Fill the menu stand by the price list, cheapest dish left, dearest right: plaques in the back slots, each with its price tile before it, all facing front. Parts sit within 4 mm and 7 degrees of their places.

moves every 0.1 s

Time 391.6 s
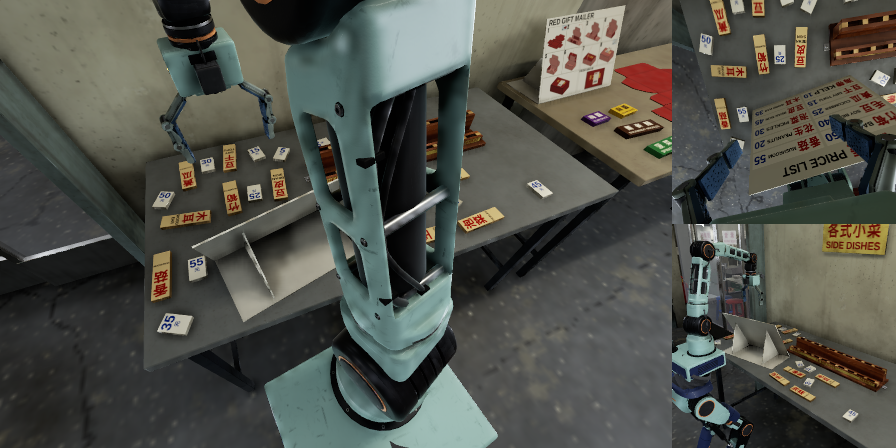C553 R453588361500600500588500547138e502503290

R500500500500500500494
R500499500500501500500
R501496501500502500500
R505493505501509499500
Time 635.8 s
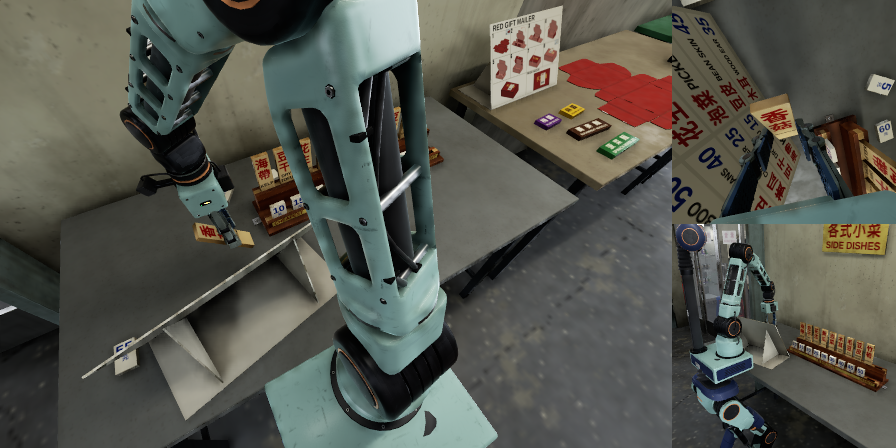C553 R447629344501600504462497592041e499505295

R553489541496533513500
R552490540498531512500
R552490540500530512500
R553490541502530512500
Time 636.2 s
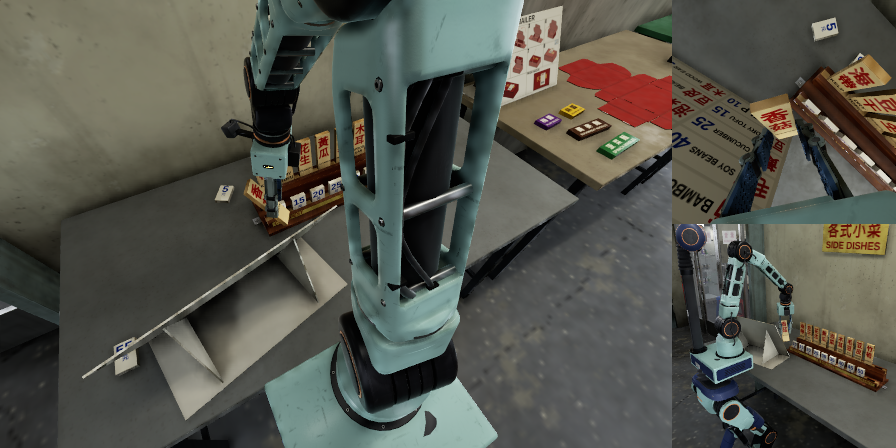C553 R470624361483598504510498599041e510503293

R554491541503529511500
R554491541504528511500
R553491541504526510500
R554491541505525509500
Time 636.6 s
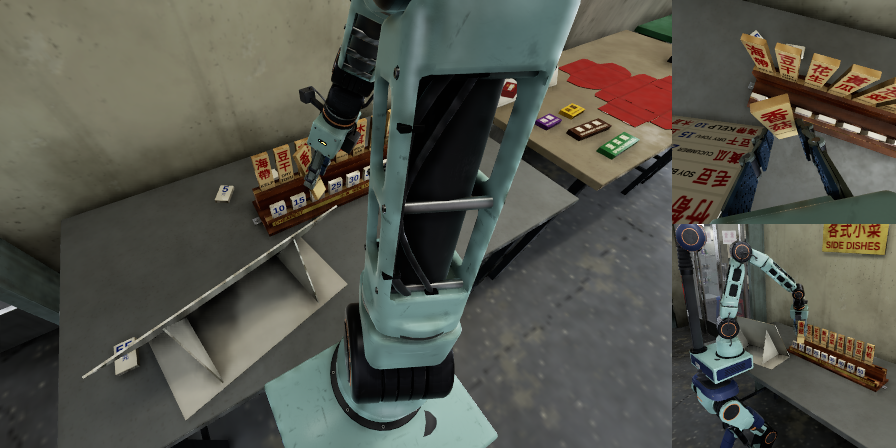C553 R491621377472594517546498589041e517503294

R553492541505523508500
R553493541505521507500
R554493542506518506500
R553493541505515505500
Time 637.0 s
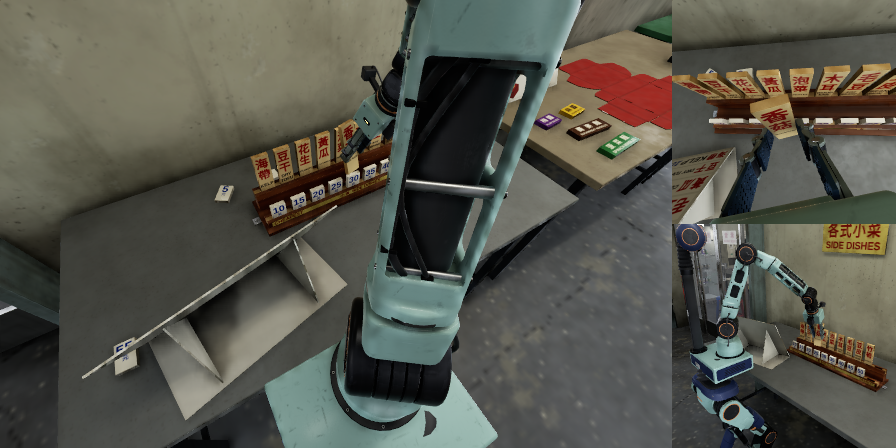C553 R514617394469589533573500569041e522505301

R554494541504513504500
R553495542503509503500
R553496543502506502500
R552497543501504501500
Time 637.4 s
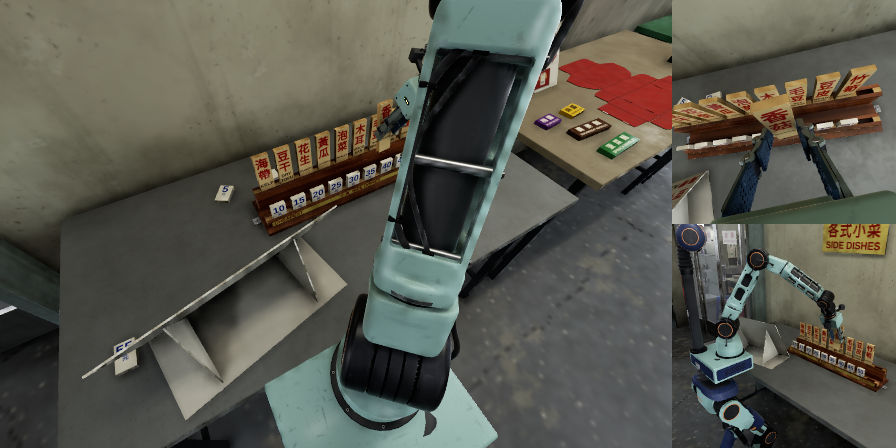C553 R540615415470586542583502555041e530512314

R552499543501503501500
R551501544500504500500
R550504546500504500500
R546508546500504500500
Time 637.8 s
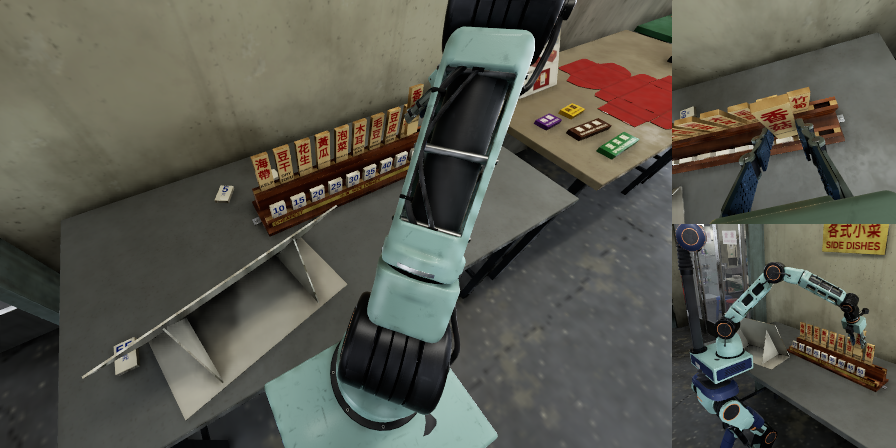C553 R562615433471586542586504551041e541527331

R541515544500504501500
R531519539500503501500
R518520528
R506516515
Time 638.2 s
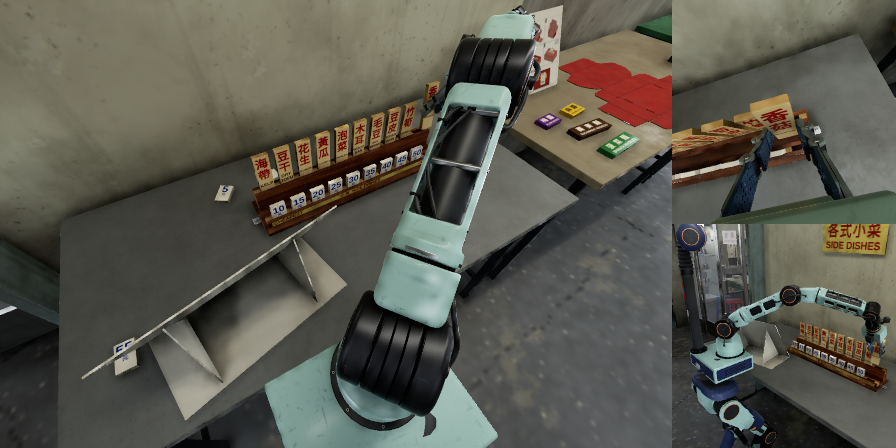C553 R576623449471586541587506548041e551550344

R500509507
R499504503
R499502502500501500500
hold
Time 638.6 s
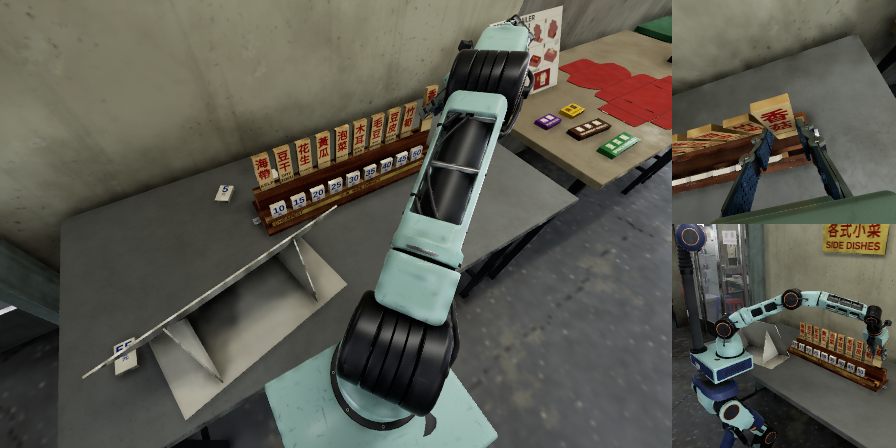C553 R577626451472586543588505548041e552552346

hold
hold
hold
R495503508499500501500
R491506516
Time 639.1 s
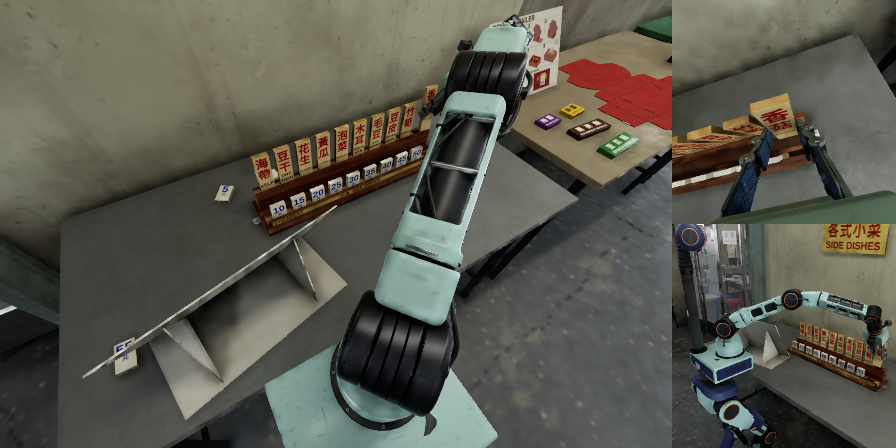C553 R576626452472586542588506547041e552554347

R492510514499499501500
R496509507
R499508502
R500509502
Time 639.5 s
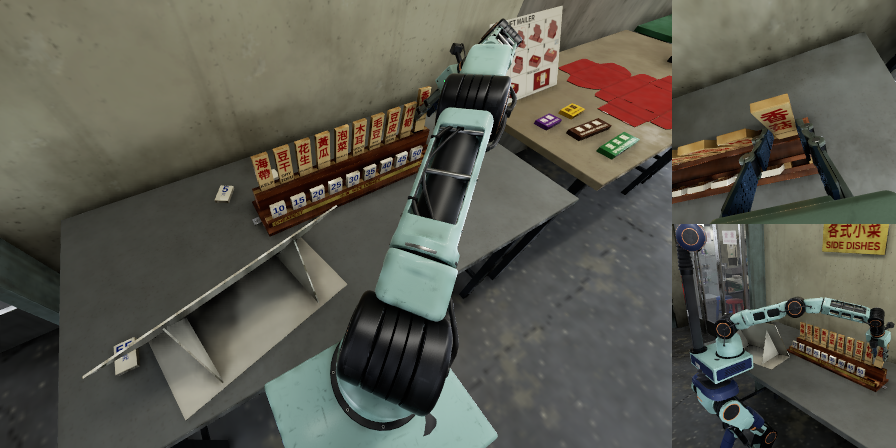C553 R573630456470586541588507548041e552562350

R501507504
R502504506
R502505503504500500500
R501505497509500501500
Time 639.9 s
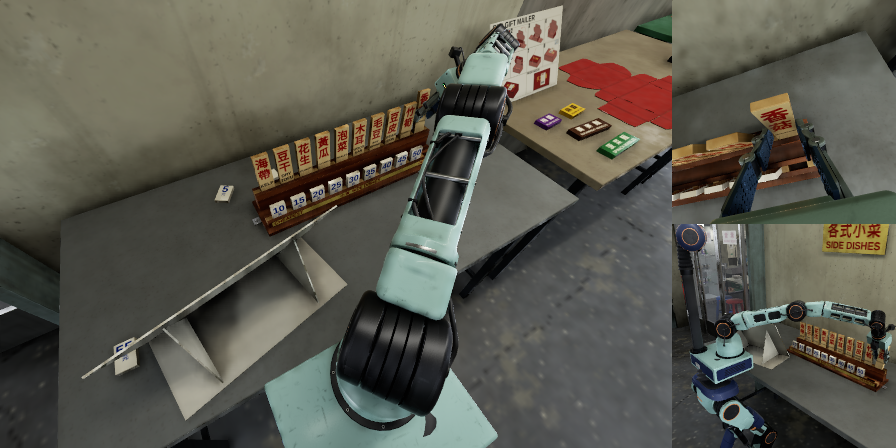C553 R574633457470585543587507548041e553564350

R501505494511500502500
R501507493509500502500
R501508494506500502500
R501506495504500501500
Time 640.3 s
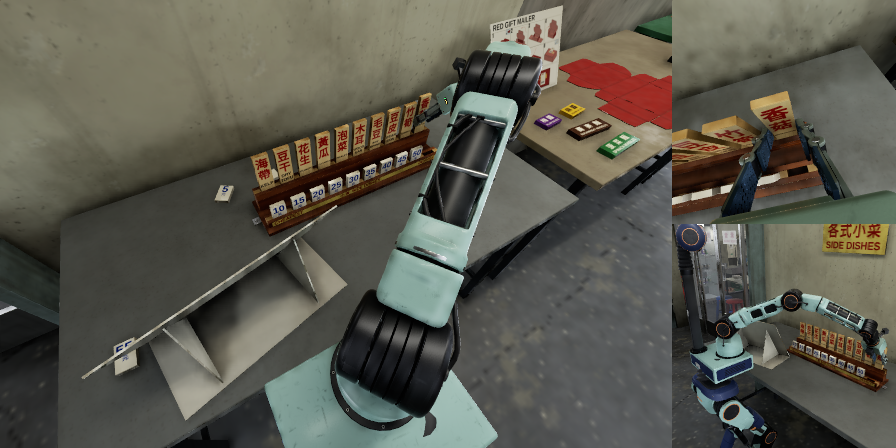C553 R574635455468577555588502548041e555552344

R501506497502500500500
R500504498
hold
hold
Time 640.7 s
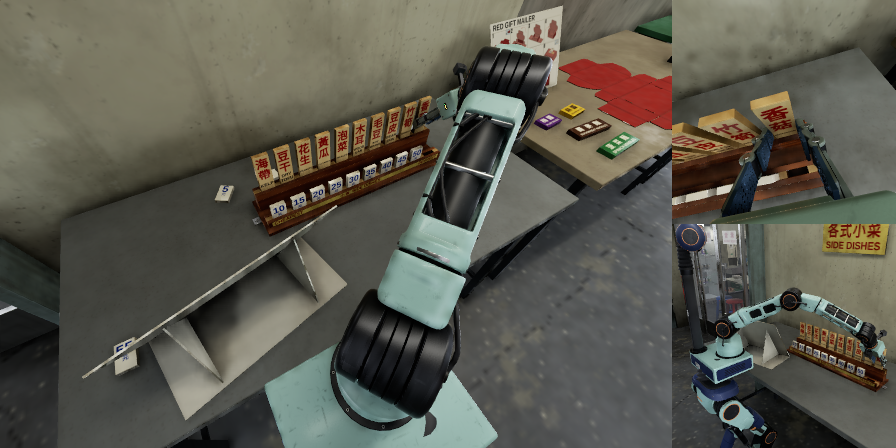C553 R574637454468576557588501548041e556551343

R501501499499499500510
R501501499499499500506
R500500500499500500500
hold
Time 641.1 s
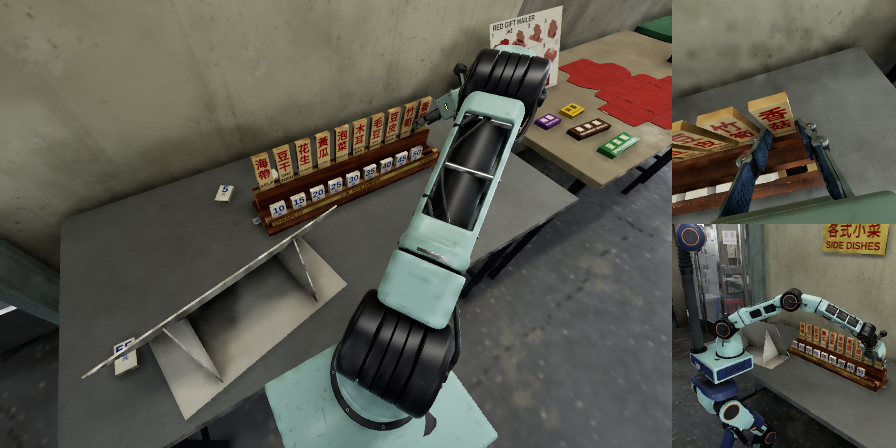C553 R574637454468576556587502549047e556552343

R500499499
R502497496
R505492492
R508487488
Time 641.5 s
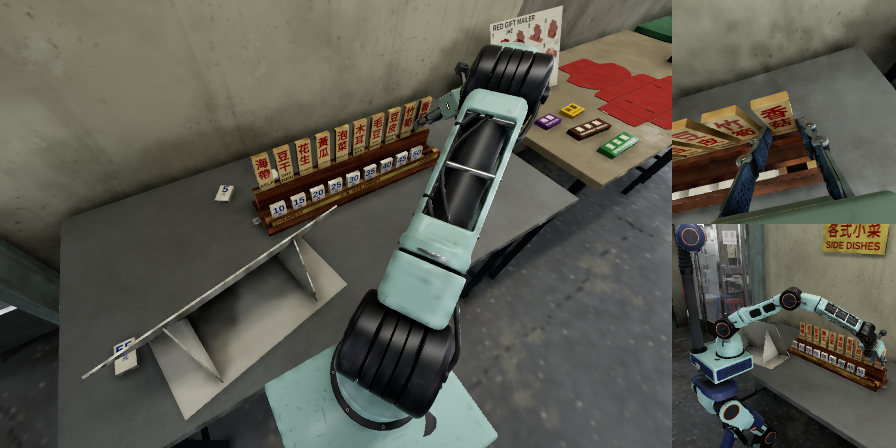C553 R575636453468576556587501549047e556550342

R506487483
R499488480499500500500
R485492474496500498500
R468497464493500496500
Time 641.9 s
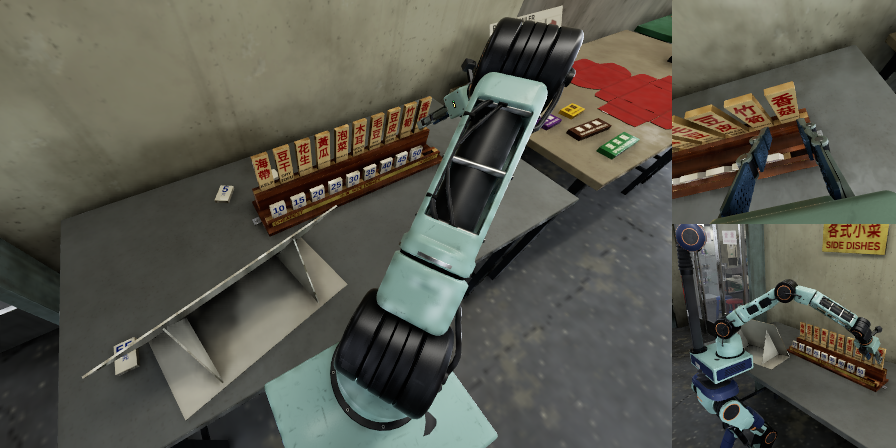C553 R574631444469578555588502548047e555540337

R455501457492500495504
R450503455491500495500e461461481
R450505456490500496500e460467482
R450505458491500496500
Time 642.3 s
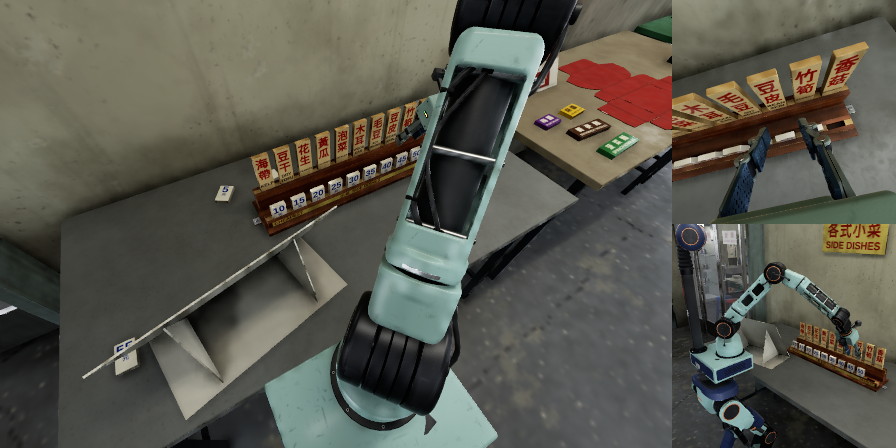C553 R554632425475585545588501548051e540523328

R449504457491499495500
R449504458491499495500
R448504458491500496500
R449504459491500496500
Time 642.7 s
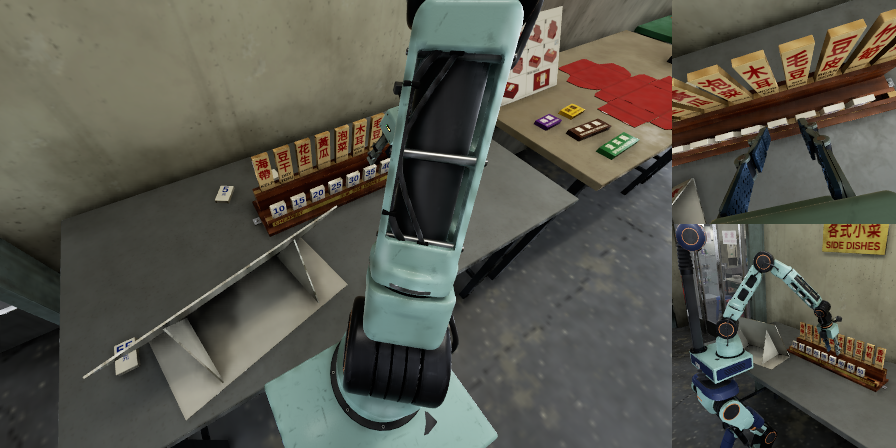C553 R535633409480591536588500548051e525513318

R449504459491500496500
R447504458491500496500
R448503459491500496500
R448503459491500496500
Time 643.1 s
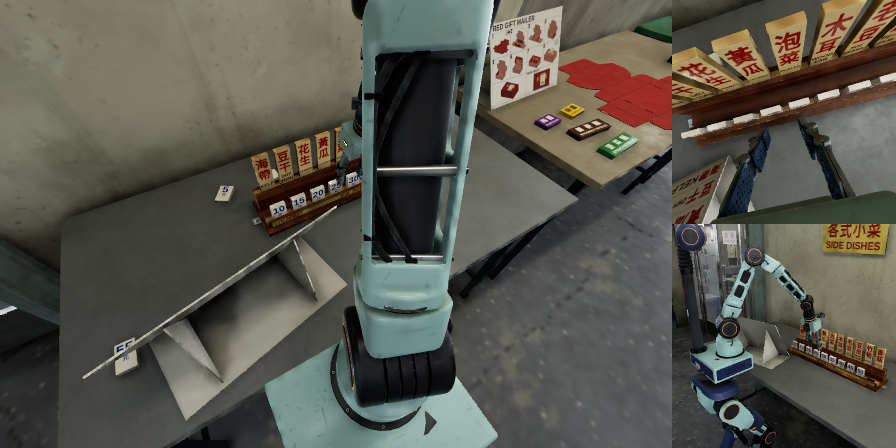C553 R510635389487596524588501547051e513508308

R448504459492500496500
R448504459492500496500
R449503460492500496500
R448503460492500497500
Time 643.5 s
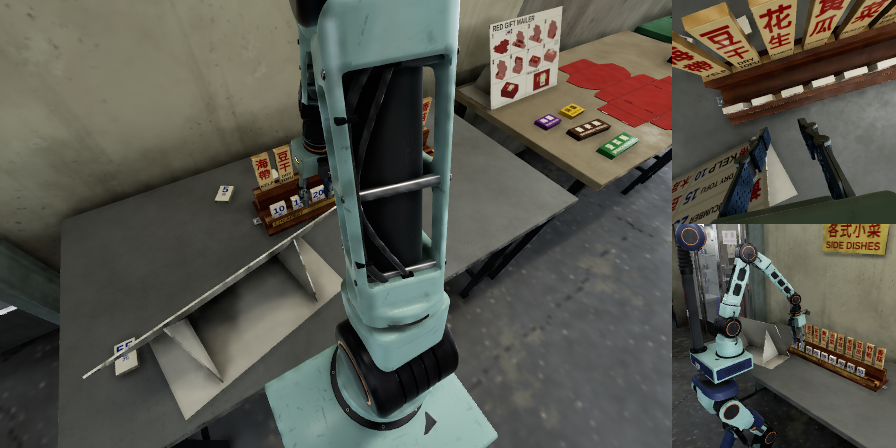C553 R487636372493599513588500547051e504506300

R448504458492500497500
R449504458493500497500
R449504460493500497500
R448504459493500497500
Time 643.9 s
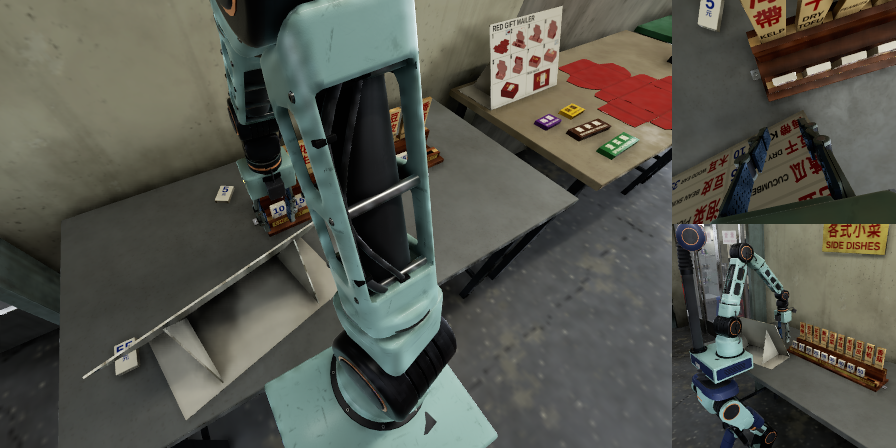C553 R465637355498600503588500547051e496506296

R448505459493500497500e474507495
R449505459492500497500
R449505459492500497500
R450506459493500497500
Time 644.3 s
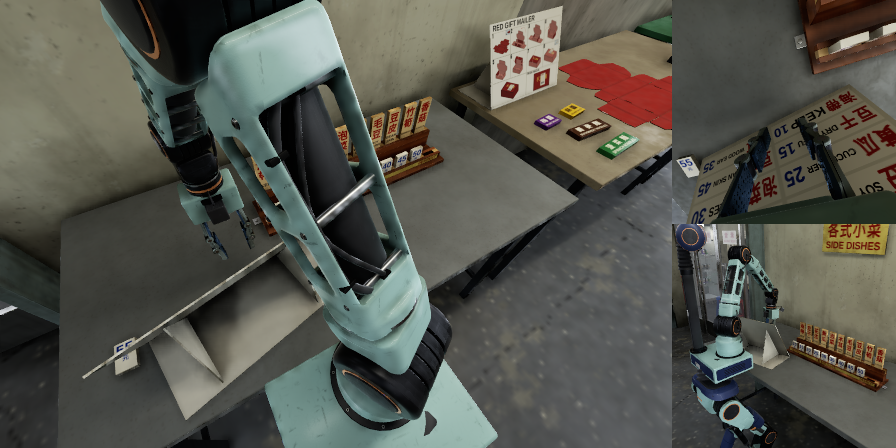C553 R445639339504600494588500547051e484510295

R449507458493500498500
R450507459493500498500
R450508459493500498500
R451509458493500497500
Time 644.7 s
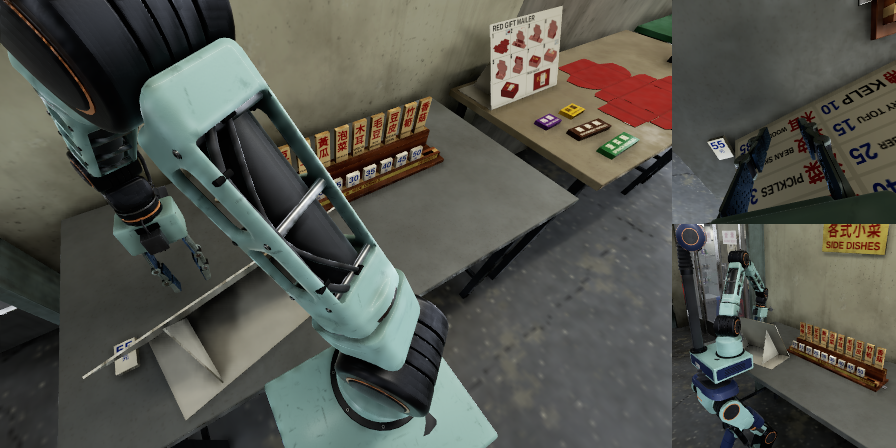C553 R423642321508598484588500547051e470517294

R451511457493500497500
R451512457494500498500
R453514458494500498500
R457517459493500498500
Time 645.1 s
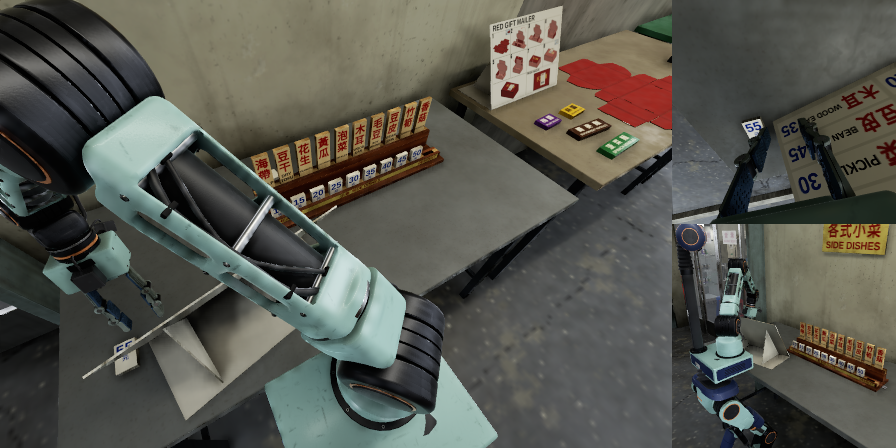C553 R399648301514596474588500547051e455528293

R467517468495500499500
R480513480497500500500
R491508491
R496504497
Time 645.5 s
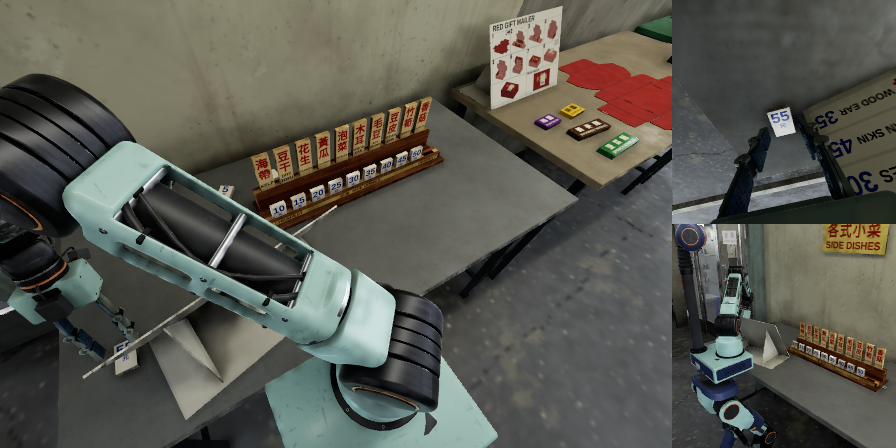C553 R389654291516594469588500547051e447537292

R499501500
hold
hold
R500500500
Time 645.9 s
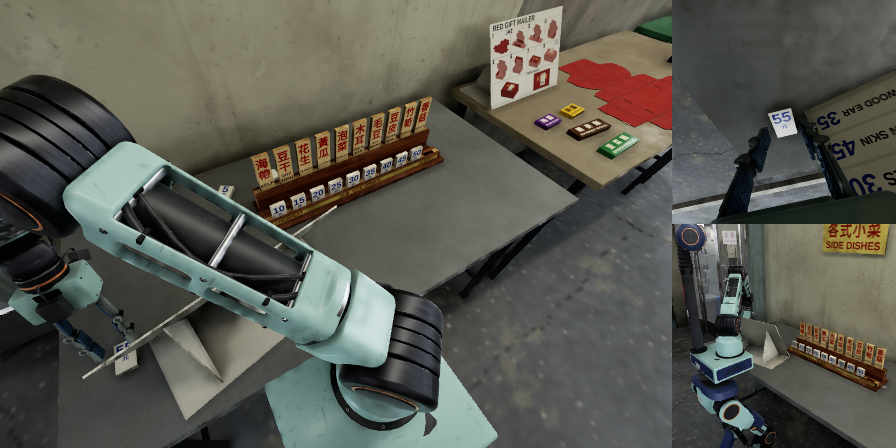C553 R389654291515594469588501547051e447537292

hold
hold
R499507502500501499500
R498514503
R498515503
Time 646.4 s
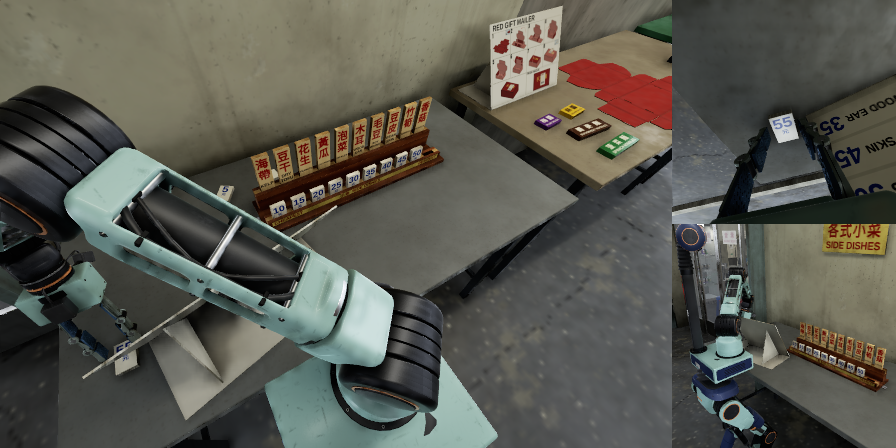C553 R389657291516594469589500546051e446540293

R499511501
R500508500
R500507500
R500504500
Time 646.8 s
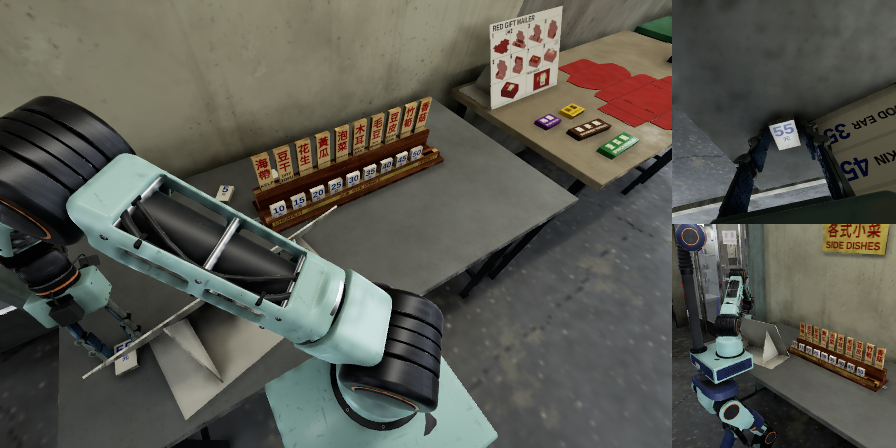C553 R388661292516594469589500546051e444542293

hold
hold
R500500500500500500479
hold
hold
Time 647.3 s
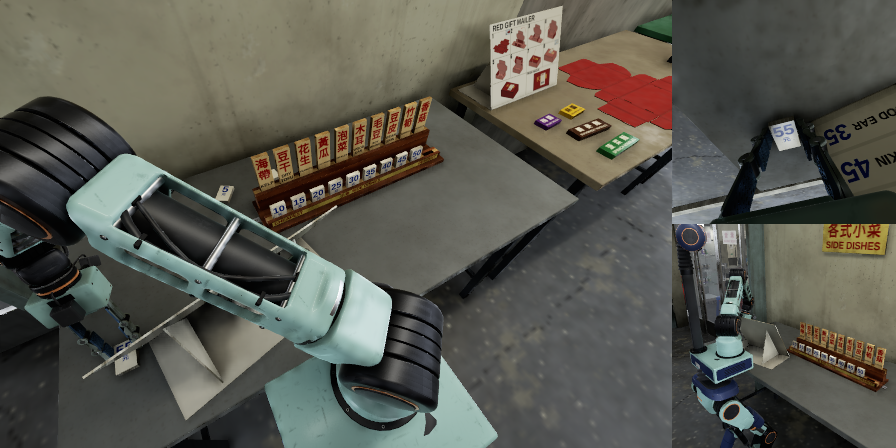C553 R388661292516594469589500546041e444542293

hold
hold
hold
hold
hold
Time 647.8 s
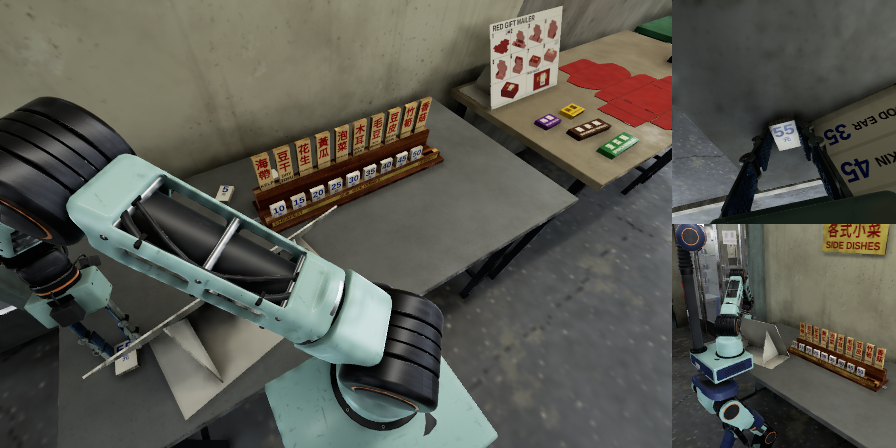C553 R388661292516594469589500546041e444542293

R500496500
R500491500
R500479500
R501466500e510483492
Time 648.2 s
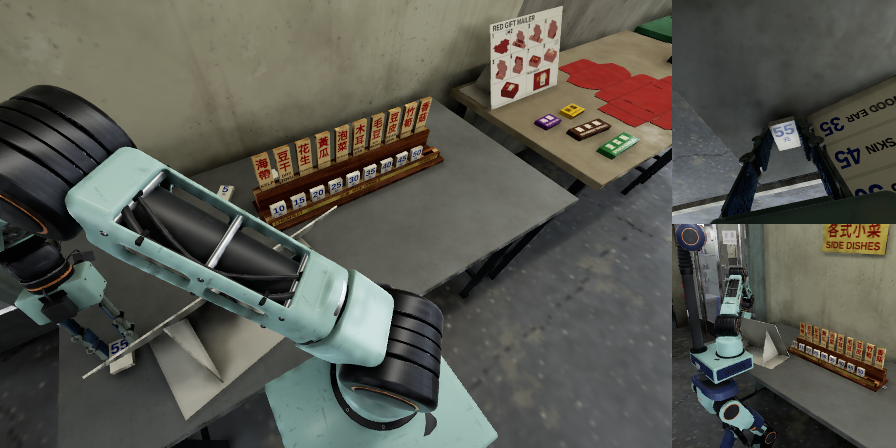C553 R388657292516594469589500546041e446540293

R503451502499500499500
R506441505498499499500
R510435511497499499500
R515438514496499499500
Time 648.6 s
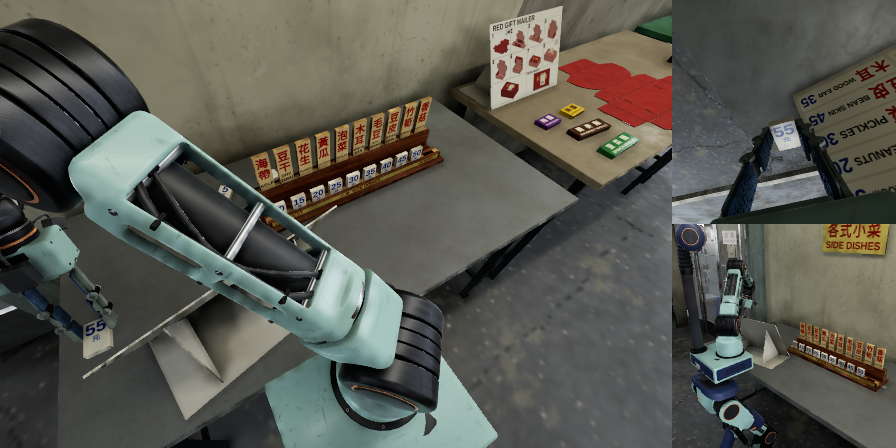C553 R392629295516593466589502547041e454529291

R522442520
R528448525498499501500
R534453531499499502500
R538460535501500503500
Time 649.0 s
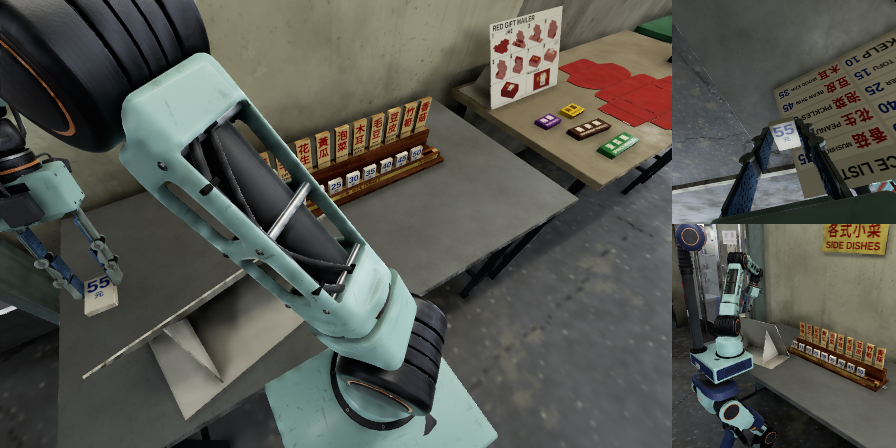C553 R402610304514592465588505547041e468518293

R541468537503500503500
R546472540504499504500
R548478540505499504500
R549483541506500504500
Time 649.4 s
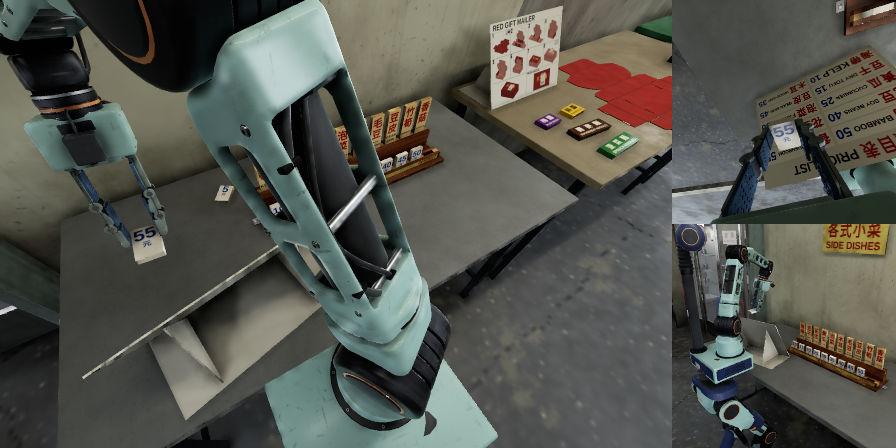C553 R422597321507595470587508548041e485508292

R549487541507501504500
R550490541508501505500
R552493541509500505500
R552494541509500505500
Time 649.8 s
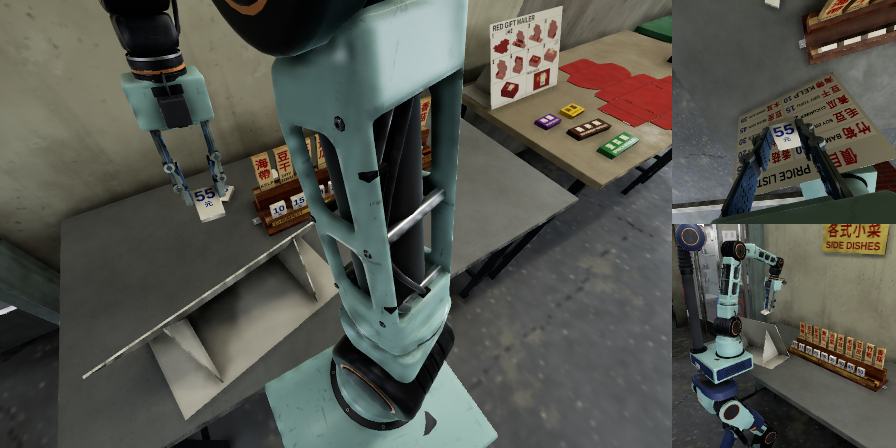C553 R447592341498598482587510548041e500503287

R551496540509501505500
R552499540510502505500
R553500540511501505500
R553501540511501505500
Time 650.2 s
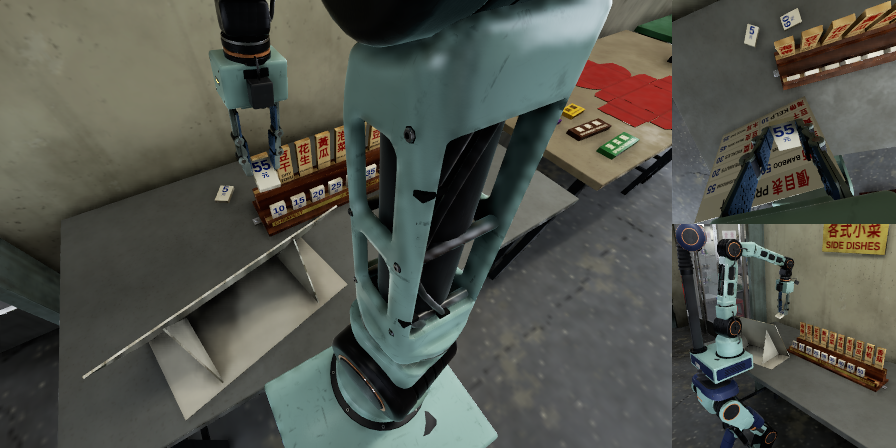C553 R470592358489599497587511548041e511501282

R553502539511502506500
R553504539511502506500
R554505539512502505500
R553506538512502505500
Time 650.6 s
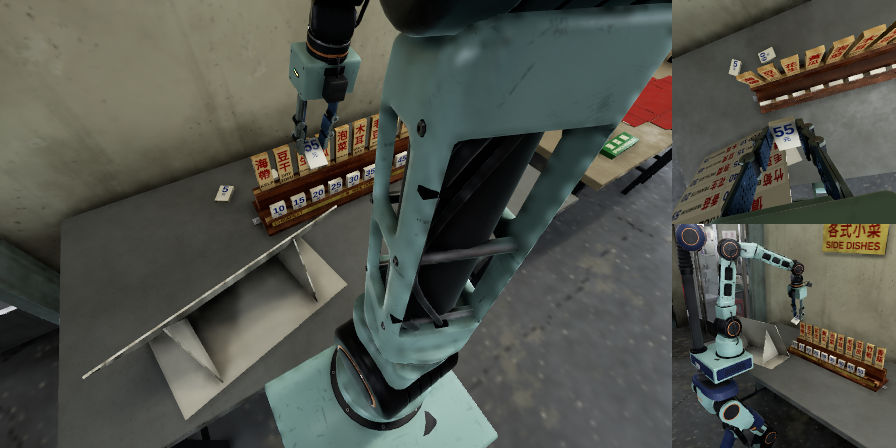C553 R493594374480597513587511548041e516500280

R553506538512501506500
R554508538512501506500
R554509538512502505500
R554509537512503505500
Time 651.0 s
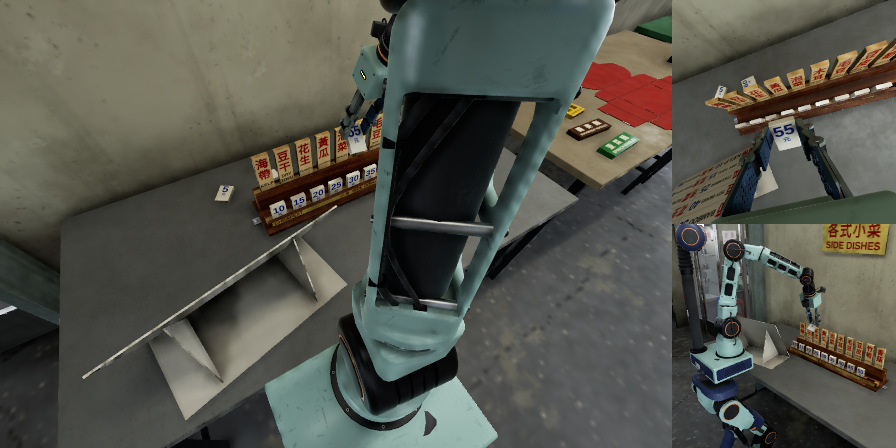C553 R517597390472591530587511548041e516501288

R554510537513502506500
R555512538513502506500
R554514537513502505500e509515544
R553515536513502505500
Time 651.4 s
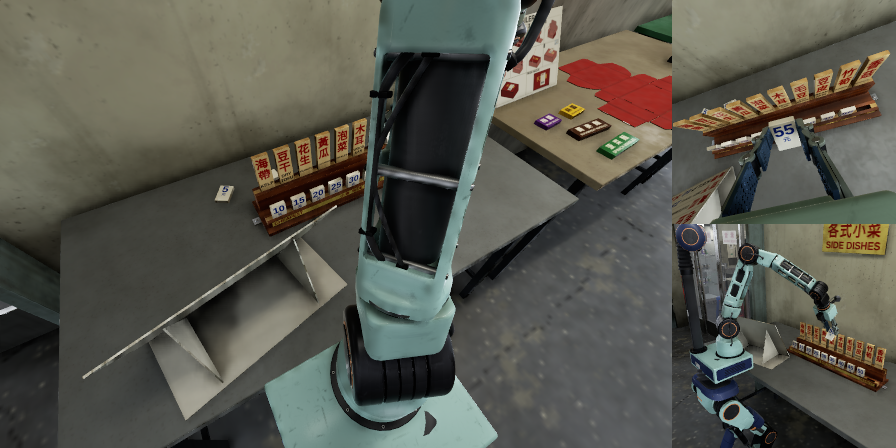C553 R538602403466583544587510548041e519506305

R552517536513502505500
R551519536512502506500
R550522537512502506500
R549525537512502505500
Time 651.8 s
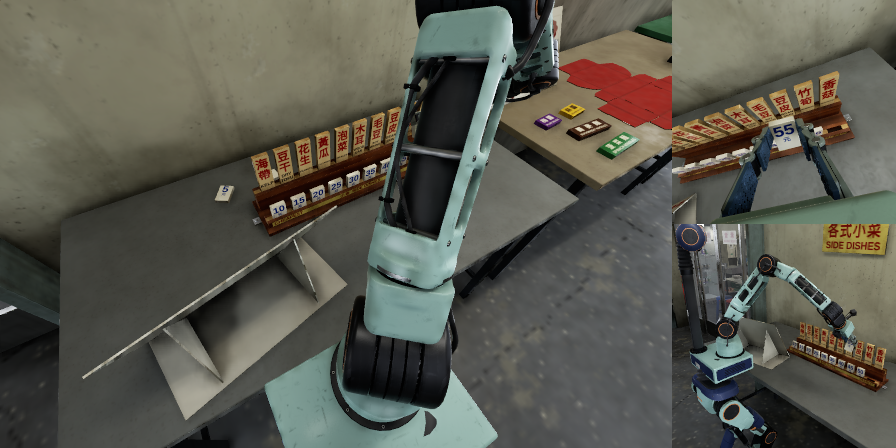C553 R563612420461570560588509547041e532518324

R545529535512502505500
R541534535511502505500
R533540533509501504500
R524544530508501503500
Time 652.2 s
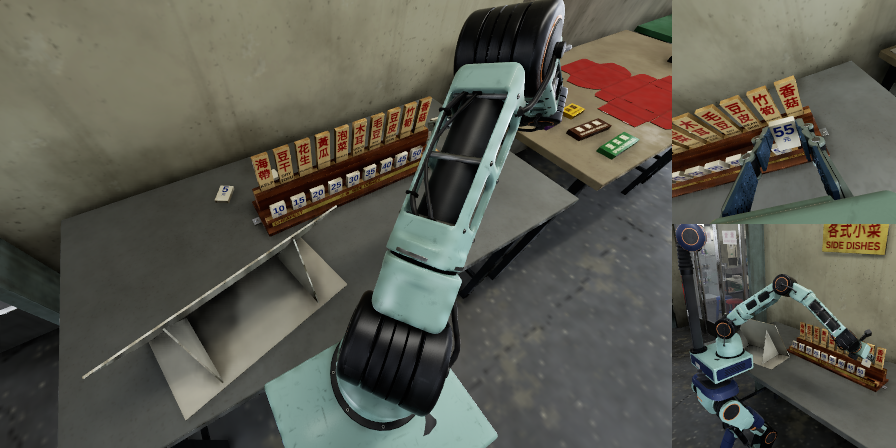C553 R579625433458560568588507548041e550538337

R511539522e518539519
R501530515503501502500
R496519509501501501500
R497510505
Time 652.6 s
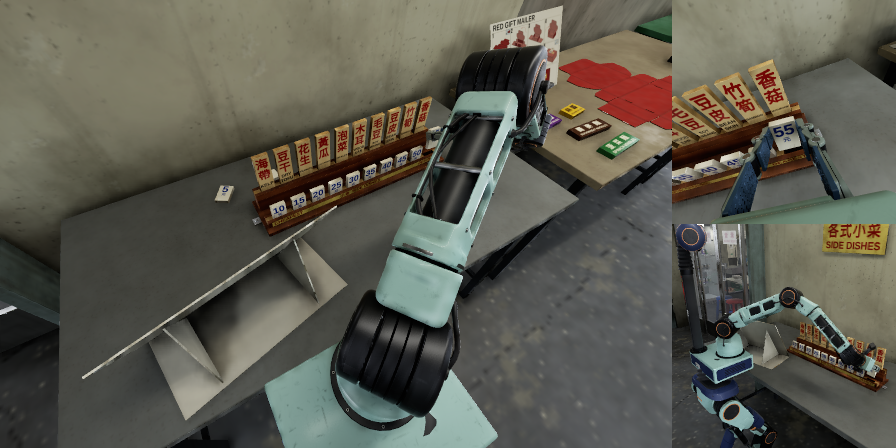C553 R583639440458555572588507547041e556551343

R497503502
R498501501
hold
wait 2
R499508500
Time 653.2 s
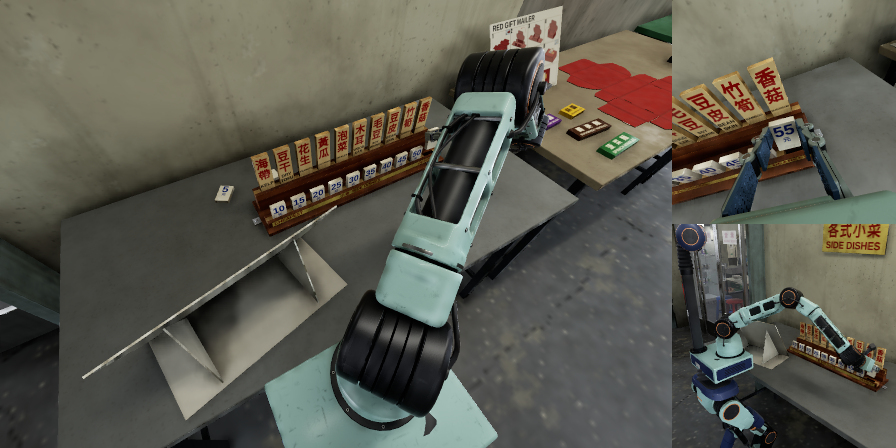C553 R582639440458555572588507547041e555551343

R500516501499499501500
R500516501
R500512501
R500507503
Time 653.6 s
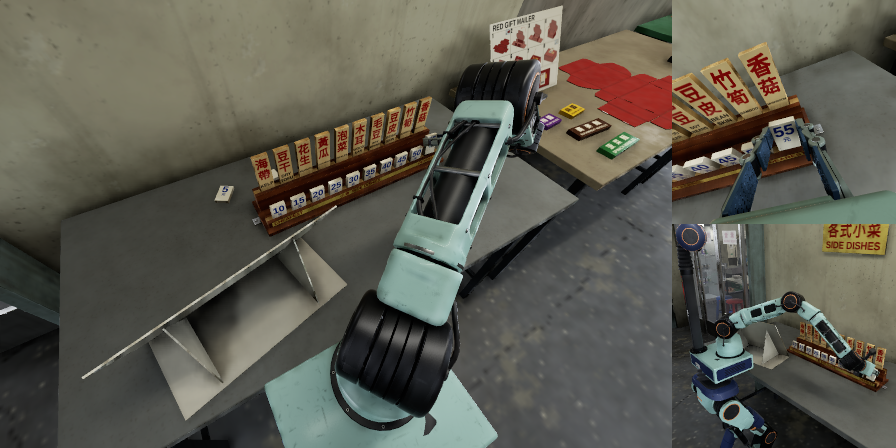C553 R582645440456555571588508548041e557556345

R501505506501501500500
R502505502506500500500
R500505496512499500500
R501507495514499501500
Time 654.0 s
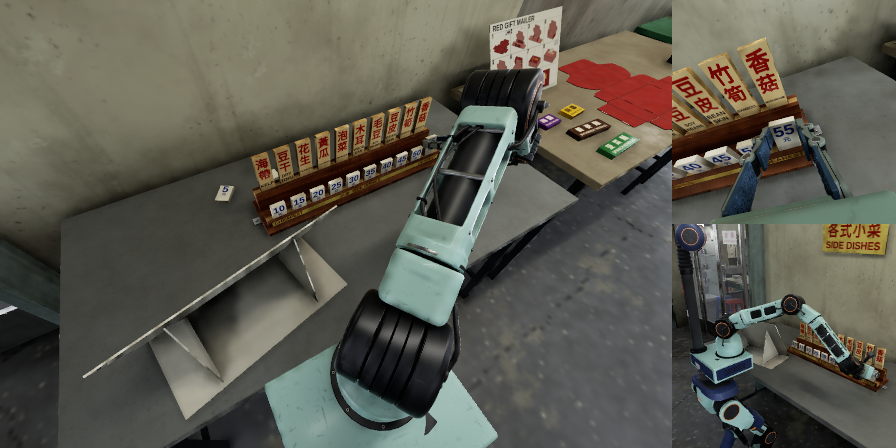C553 R582647441456549575588504548041e560558345

R501509494513500503500
R501508495509500503500
R501506497506500502500
R501505498
